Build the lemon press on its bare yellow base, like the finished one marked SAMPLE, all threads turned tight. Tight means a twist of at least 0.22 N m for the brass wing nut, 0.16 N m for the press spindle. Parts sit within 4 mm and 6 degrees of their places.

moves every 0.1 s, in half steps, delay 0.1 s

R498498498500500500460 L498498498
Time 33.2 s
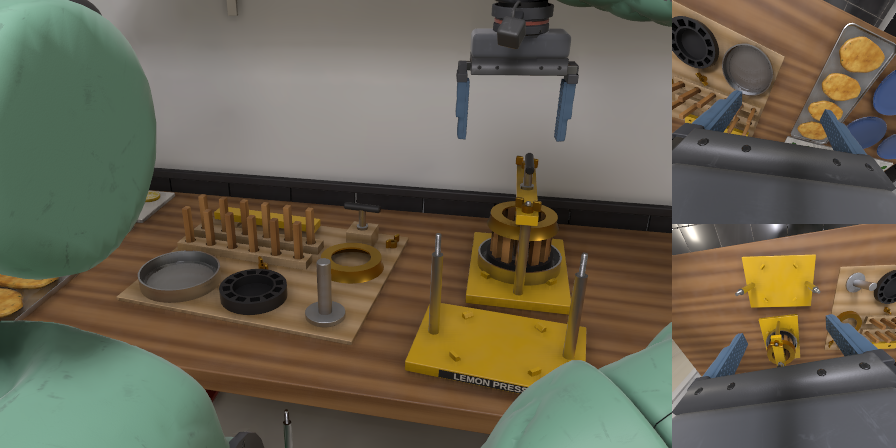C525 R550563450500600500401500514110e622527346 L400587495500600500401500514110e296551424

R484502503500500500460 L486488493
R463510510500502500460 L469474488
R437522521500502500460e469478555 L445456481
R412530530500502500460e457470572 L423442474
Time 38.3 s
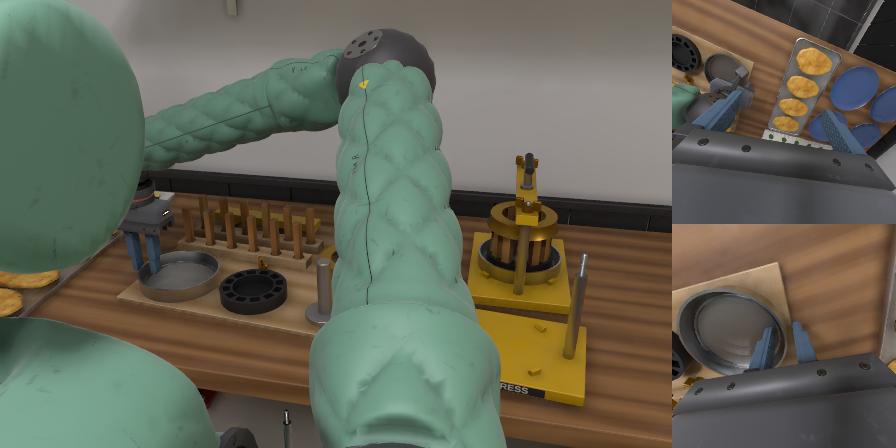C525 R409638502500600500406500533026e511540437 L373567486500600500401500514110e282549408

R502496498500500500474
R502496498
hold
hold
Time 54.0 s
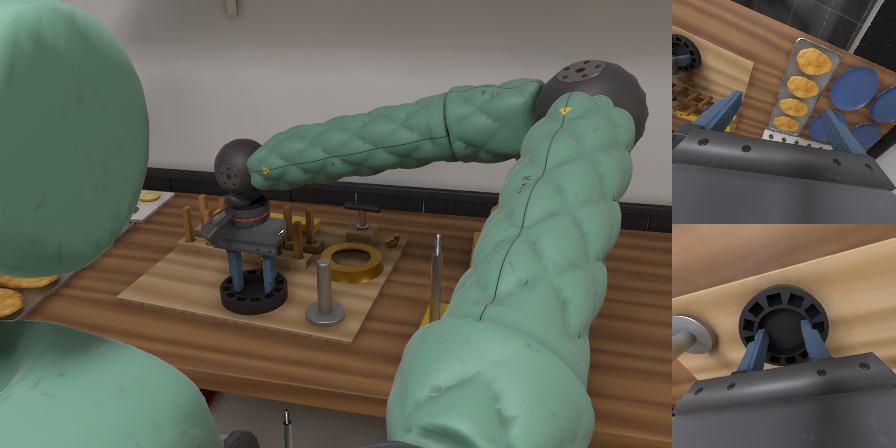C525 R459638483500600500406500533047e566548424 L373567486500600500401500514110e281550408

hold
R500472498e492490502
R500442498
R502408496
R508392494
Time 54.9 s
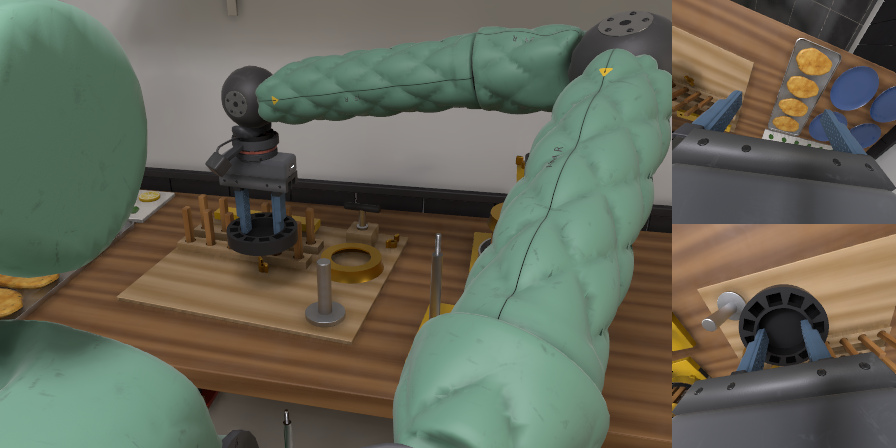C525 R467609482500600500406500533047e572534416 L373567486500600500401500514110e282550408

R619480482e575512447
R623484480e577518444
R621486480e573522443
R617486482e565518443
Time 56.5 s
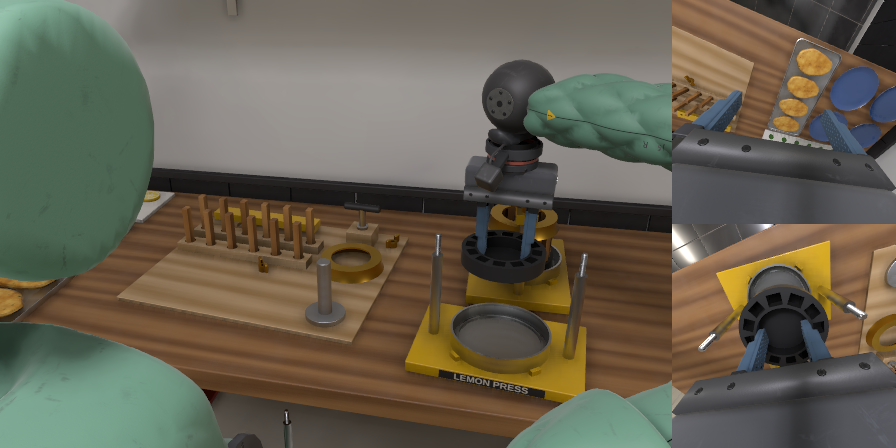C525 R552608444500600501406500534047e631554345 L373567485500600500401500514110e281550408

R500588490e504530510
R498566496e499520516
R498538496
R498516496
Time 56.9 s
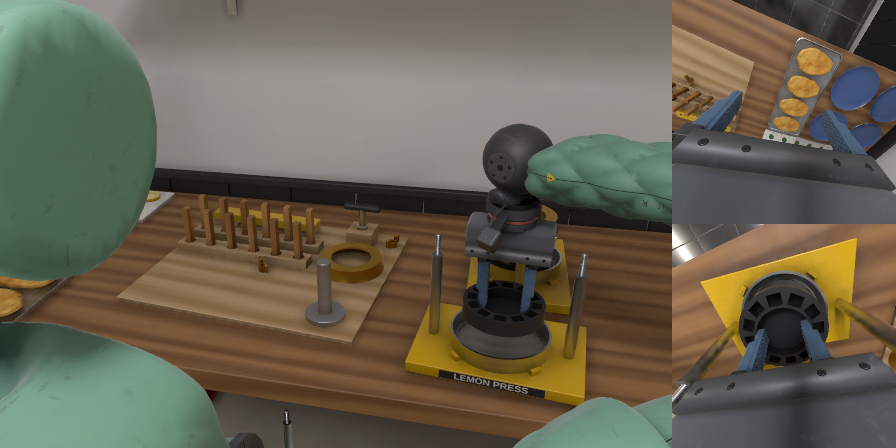C525 R552625443500600500406500534047e632559345 L374567486500600500401500514110e281550408

R498504498
R500500498
hold
R500498498
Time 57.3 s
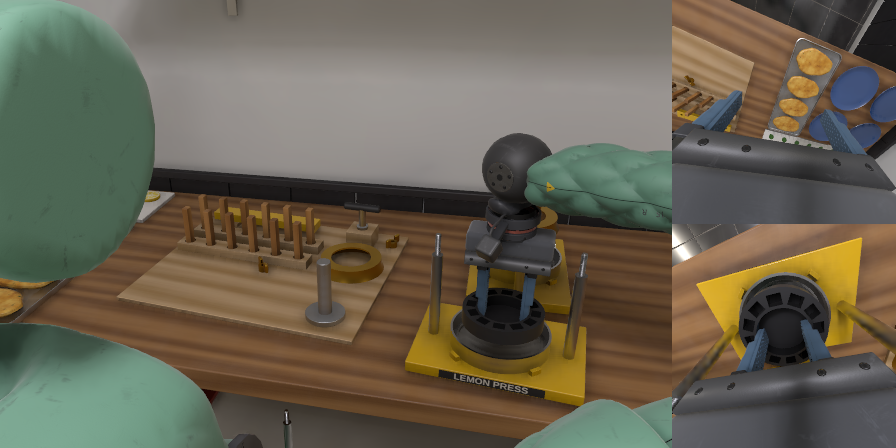C525 R552626443500600500406500534047e632559345 L374567486500600500401500514110e281550408

hold
hold
R498514500
R498532504
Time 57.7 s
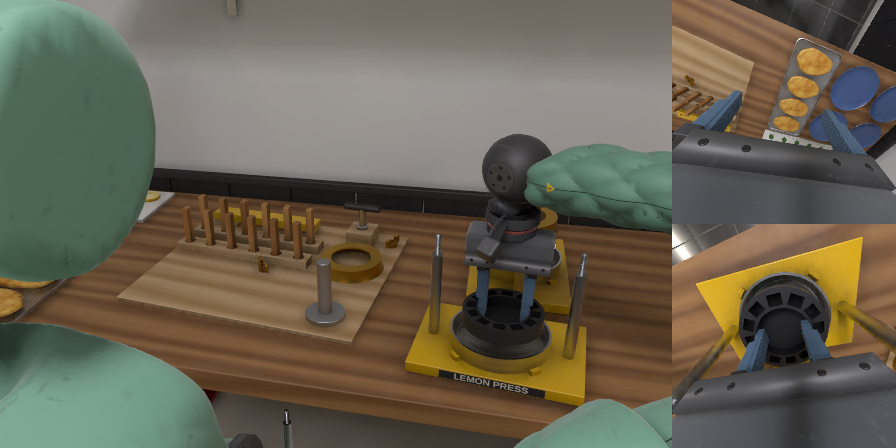C525 R552626443500600500406500534047e632559345 L374567486500600500401500514110e281550408

R500534502
R500524500
R498512498
R498504498
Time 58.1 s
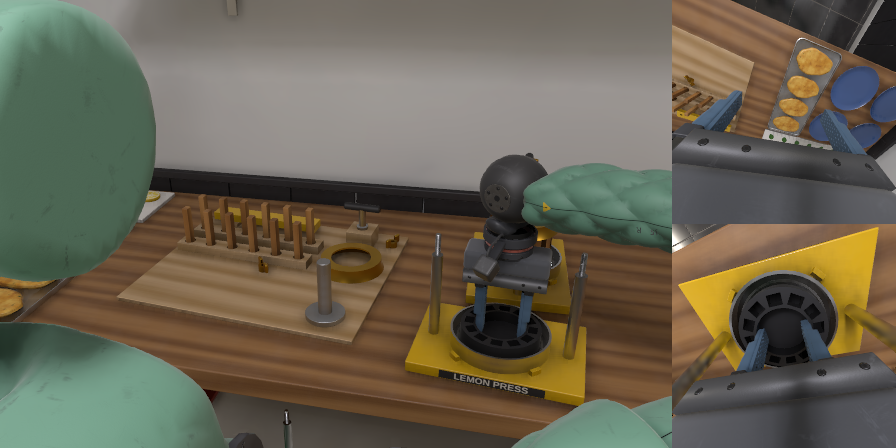C525 R552634444500600500406500534047e632562347 L374567486500600500401500514110e281550408

R500500498
hold
hold
R498496498
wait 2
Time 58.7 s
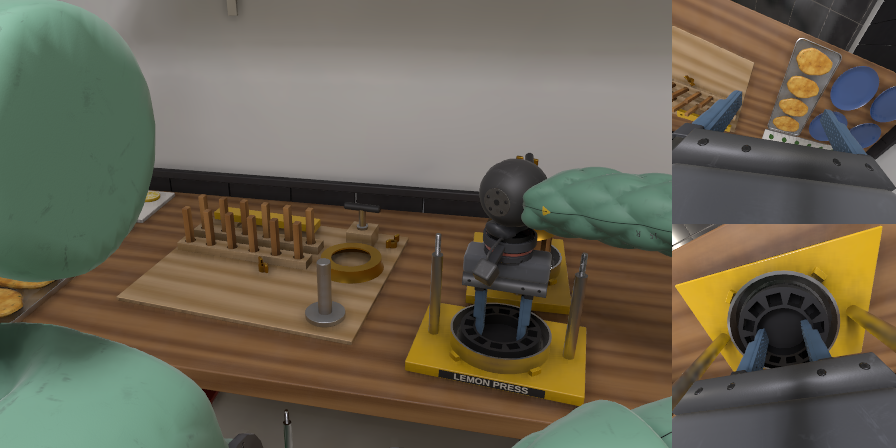C525 R552634444500600500406500534047e632562347 L374567486500600500401500514110e281550408

hold
hold
R500496498500500500490
hold
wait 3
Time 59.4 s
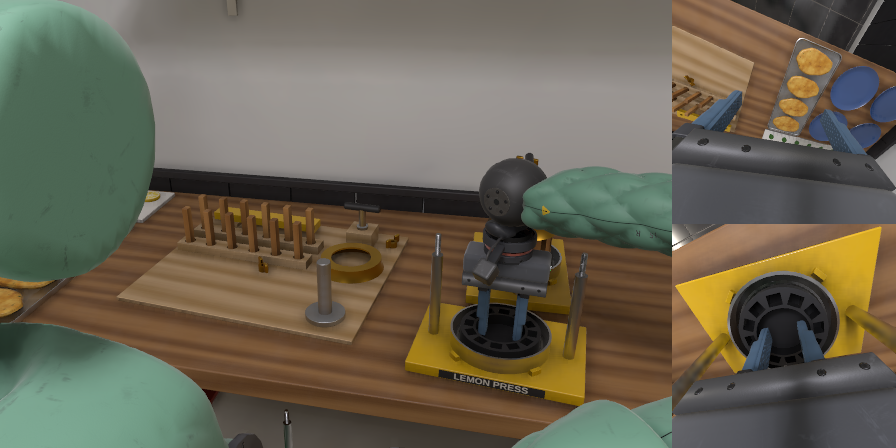C525 R552634444500600500406500534037e632562347 L374567486500600500401500514110e281550408

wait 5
R498498498
hold
R498498498
hold
hold
R500474498e496486508
R498446500500500500493e496478506
R492422510e489474520
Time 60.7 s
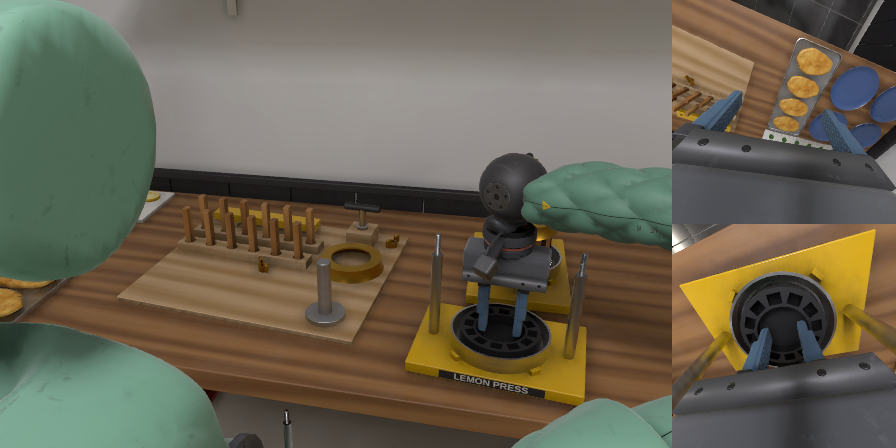C525 R552629444500600500406500534037e632560347 L374567486500600500401500514110e281550408

R481414523e482464535
R464428548e469458567
R447454572e456458594
R438476585e447466608
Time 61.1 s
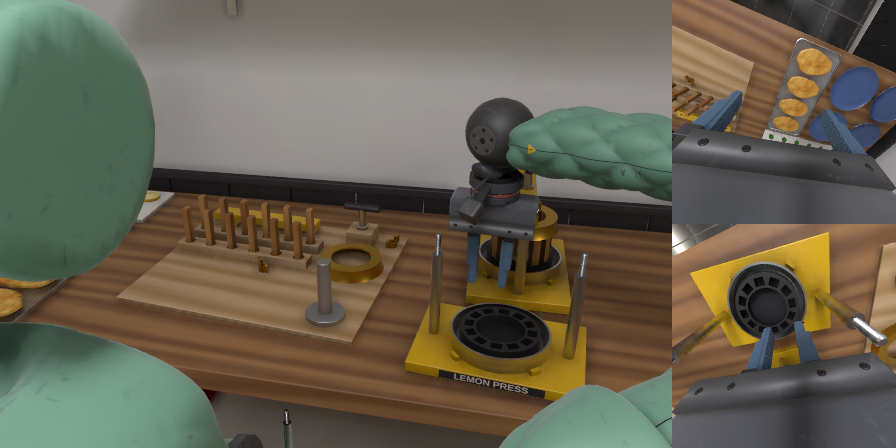C525 R544615454500600500406500534030e626551358 L373567486500600500401500514110e281550408

R432486593e439468613
R430490589e435474609
R426490587e429480609
R424492582e427486603
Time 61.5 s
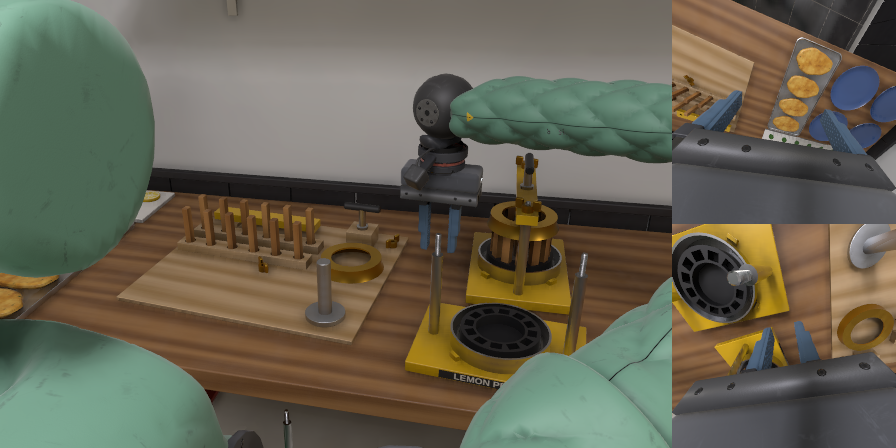C525 R531613472500600499406500534030e616546375 L373567486500600500401500514110e281550408

R420492580502498500500e421488600
R412492574e417490596
R411492568e418498590
R407490562e414500586
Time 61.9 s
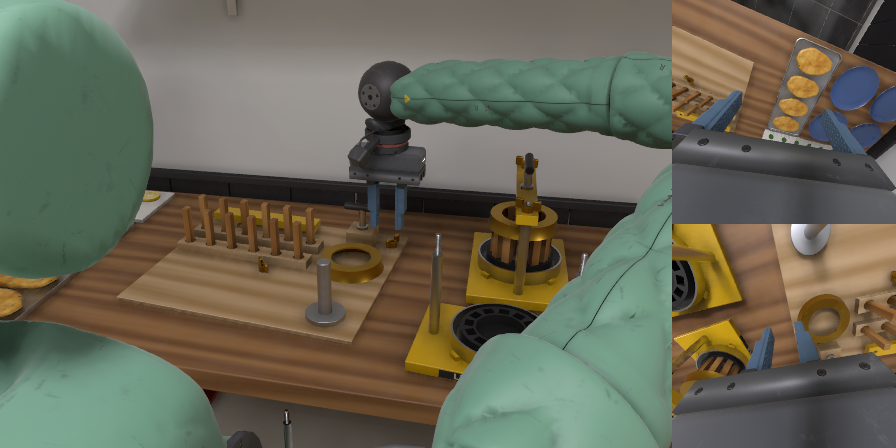C525 R512611489500600499406501533030e600542395 L373567486500600500401500514110e281550408

R405492556e410500582
R399490555e404502580
R403490551e406506574
R414496546e413510564
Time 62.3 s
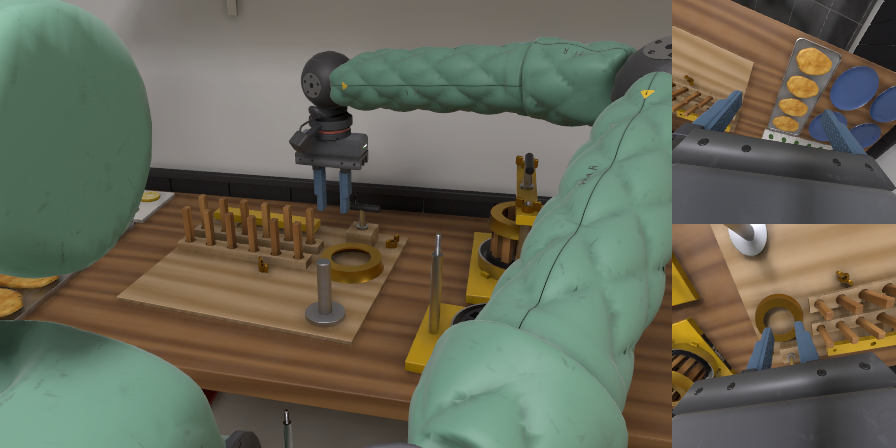C525 R487610504500600499406501533030e576540415 L373567486500600500401500514110e281550408

R434504535e428514551
R459518520
R484528509
R498522502
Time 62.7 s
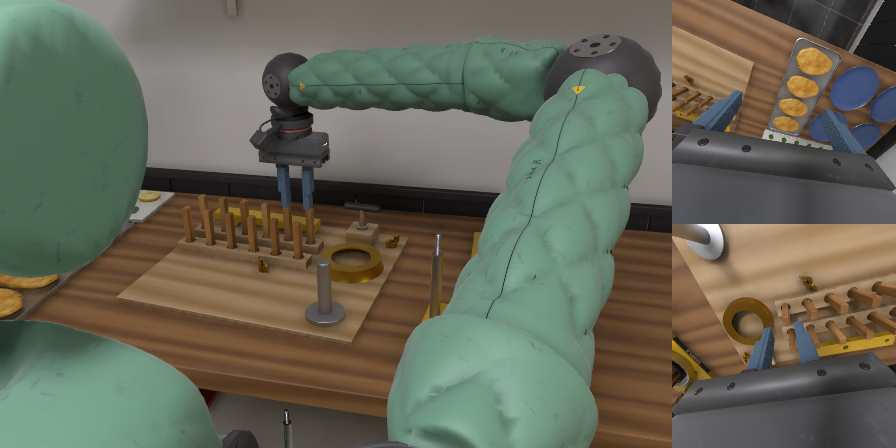C525 R476614510500600500406501533030e567542421 L373567486500600500401500514110e282550408

R500512498
R500506496
hold
hold
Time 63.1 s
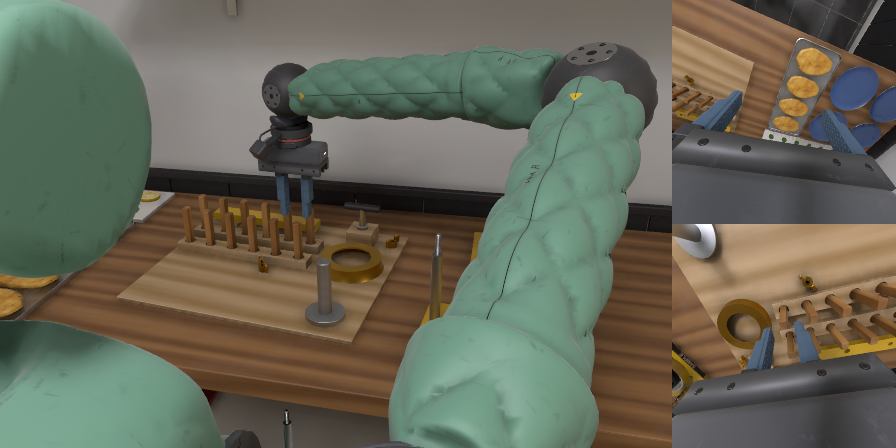C525 R476616510500600500406500533030e567543422 L373567486500600500401500514110e281550408

hold
hold
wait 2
R504498496
hold
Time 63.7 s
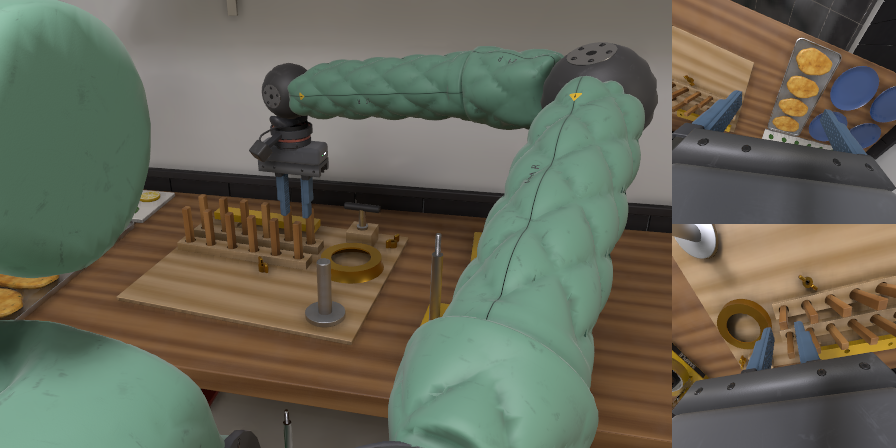C525 R476616510500600500406500533030e567543422 L373567486500600500401500514110e281550408

hold
R502496498
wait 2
R502512496
R500526496
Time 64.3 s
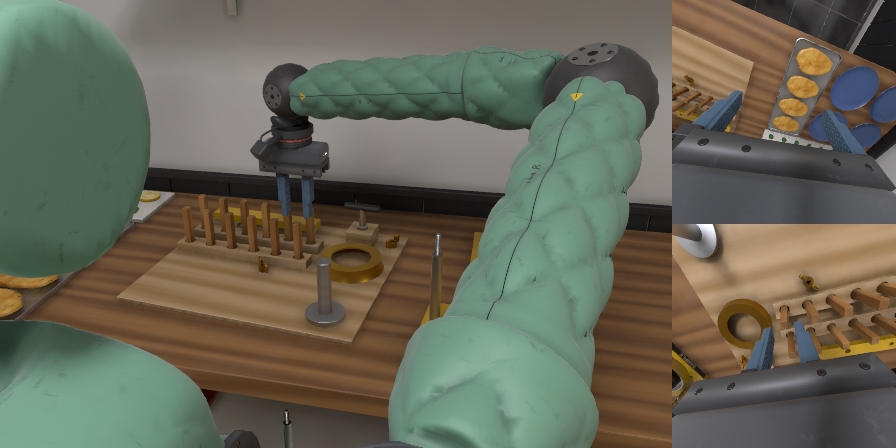C525 R477616510500600500406500533030e567543422 L373567486500600500401500514110e281550408

R500526498
R502516498
R502508498
hold
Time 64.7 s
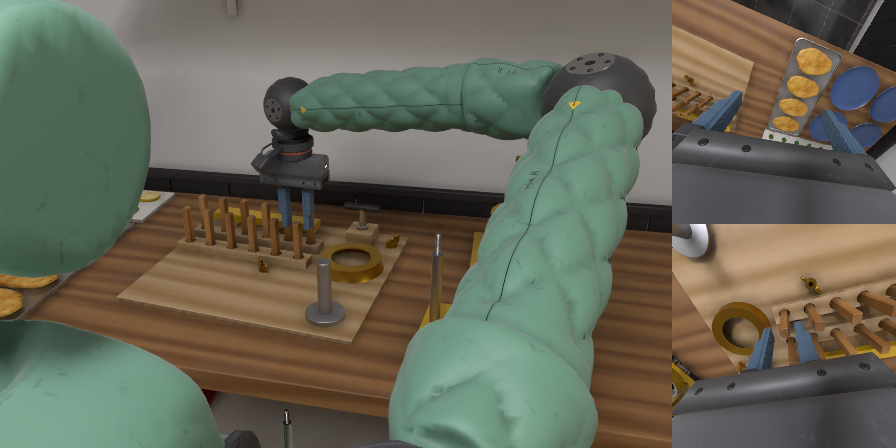C525 R477622510500600500406500533030e567546423 L373567486500600500401500514110e281550408

hold
R502498498500500500470
R502498498
hold
hold
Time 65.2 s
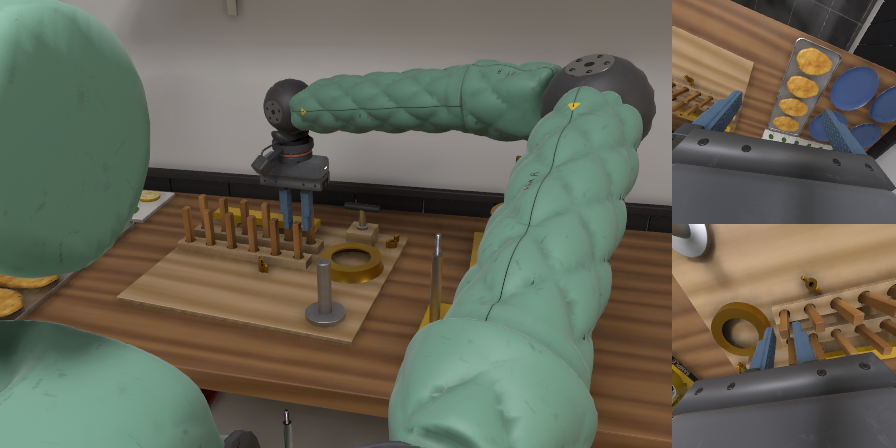C525 R476622510500600500406500533011e567546423 L373567486500600500401500514110e281550408

hold
hold
R502470496
R506446494e494484498
R525442479500496500500e511480486
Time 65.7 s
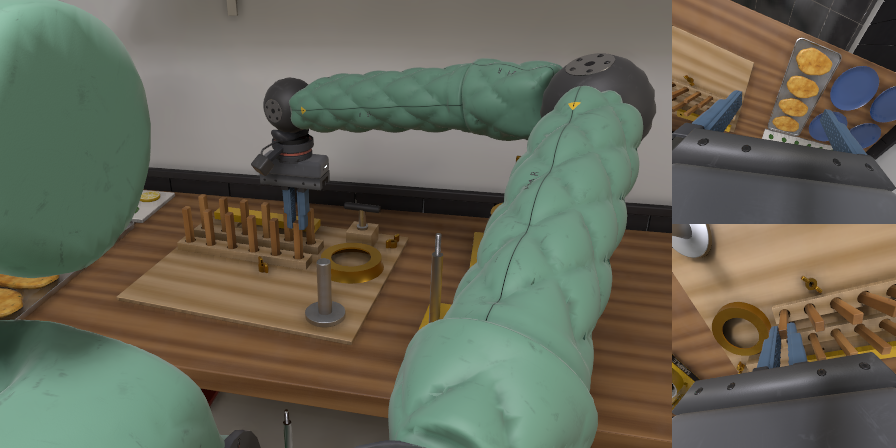C525 R477619510500600500406500533011e568543422 L373567486500600500401500514110e281550408

R546452462500492500500e535486474
R573470445500488502500e562498459
R593482432500486502500e581506446
R600490425500484500500e585512438
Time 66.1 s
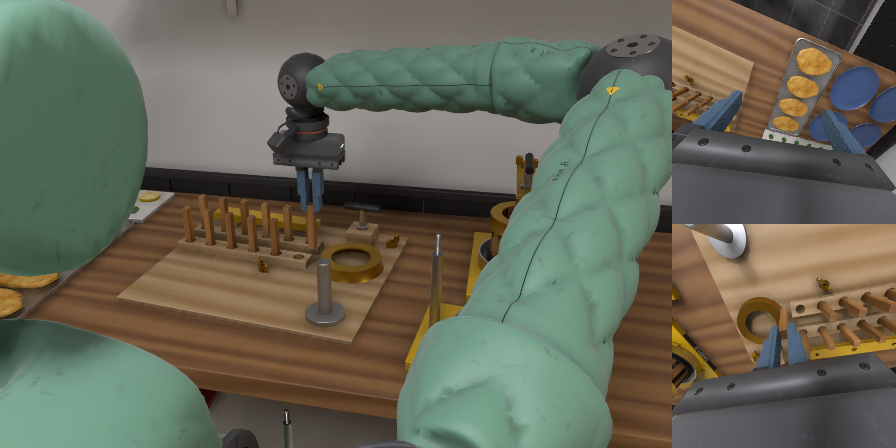C525 R486610502500600500404500528011e578540414 L373567486500600500401500514110e281549408

R598490423498482500500e581510434
R596490422498484500500e577512430
R598490423498484498500e576516425
R602488423500482498500e576522419
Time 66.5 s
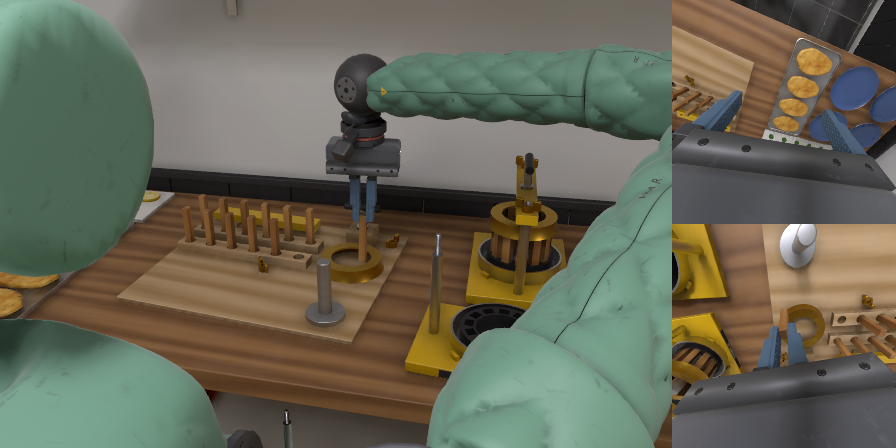C525 R510609484500600500401500514011e603542392 L373567486500600500401500514110e281550408

R600488425500482500500e568520419
R602490423498484500500
R600488423498484500500
R600488423498484500500e558532409
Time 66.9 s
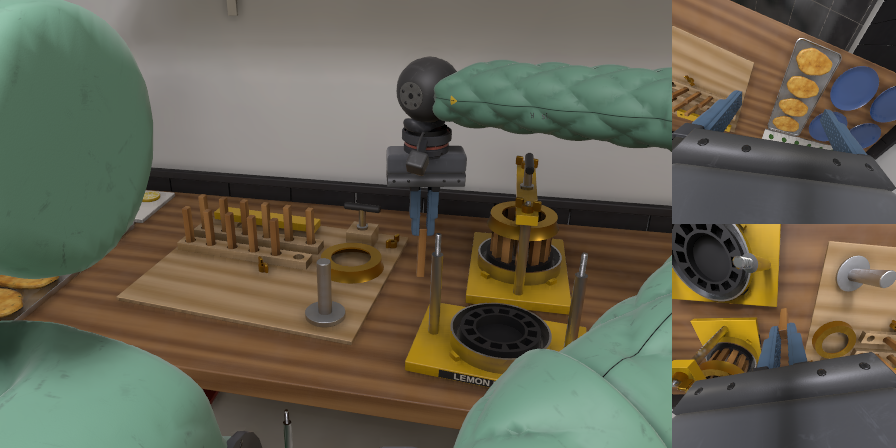C525 R530607470500600501400500502011e615545376 L373567486500600500401500514110e281550408

R598490425500484500500e553530404
R596490426500484500500e546532406
R591490430498484500500e538534414
R571504443498488498500
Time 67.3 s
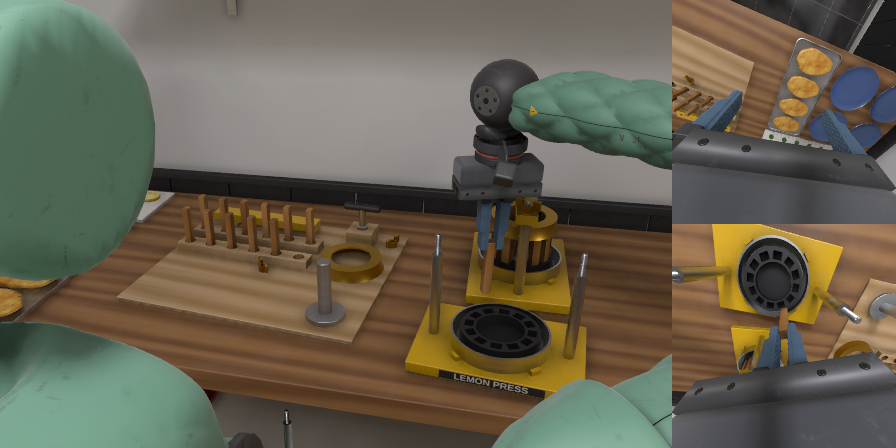C525 R551605454499600501401499490011e629552352 L373567486500600500401500514110e281550408

R548518462500492498500
R521522483
R506522494
R500514498
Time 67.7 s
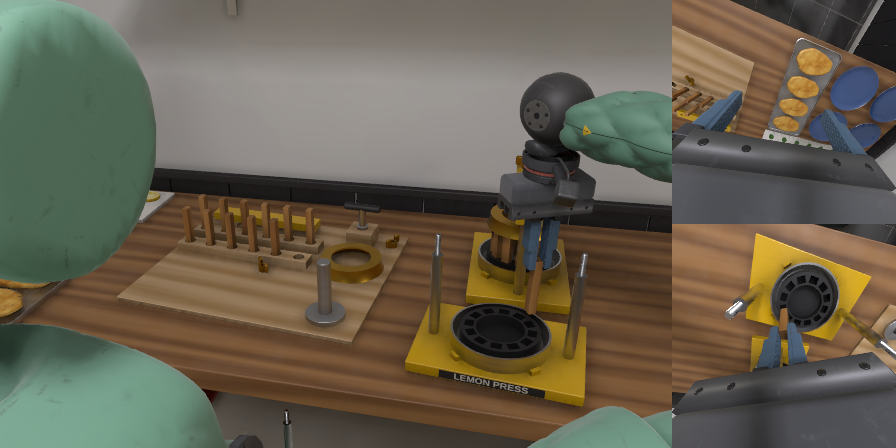C525 R563609445500600500401500483011e634559340 L374567486500600500401500514110e281550408

R498506498
R498502498
hold
R498498498
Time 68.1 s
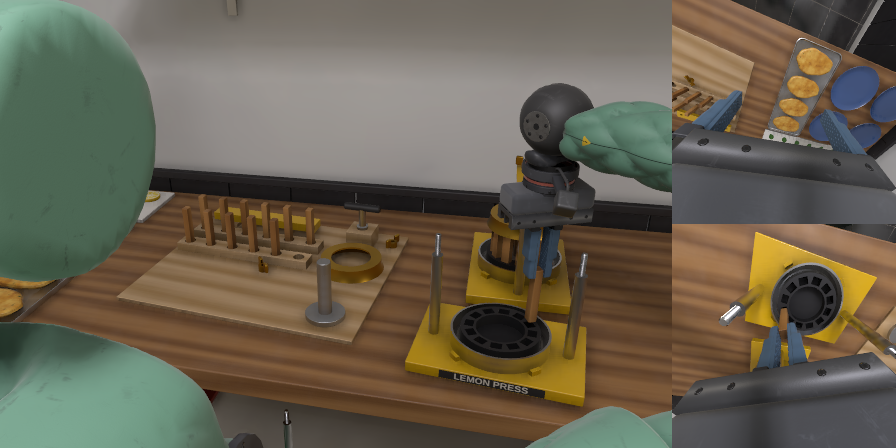C525 R563611445500600500401500483011e634560340 L374567486500600500401500514110e281550408

hold
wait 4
R496496498
hold
hold
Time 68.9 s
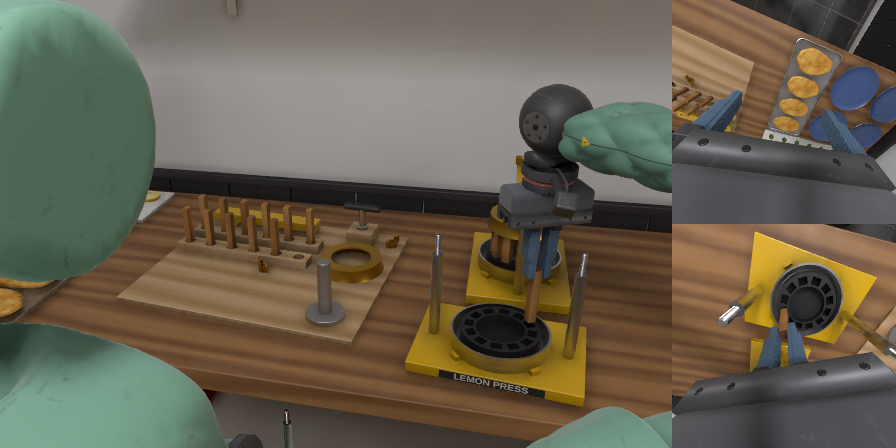C525 R563611445500600500401500483011e634560340 L374567486500600500401500514110e281550408

hold
R500500500
R502504500
R502508498
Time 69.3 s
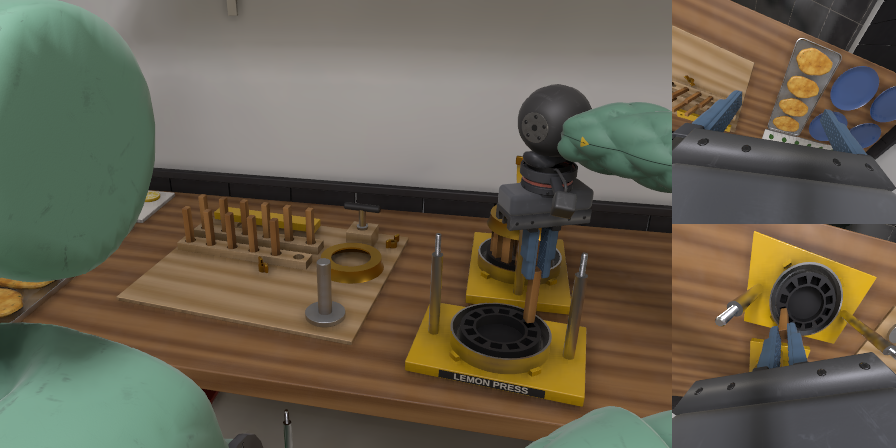C525 R563611445500600500401500483011e634560340 L374567486500600500401500514110e281550408

R500508498
R498508498
R498508498
R498508498
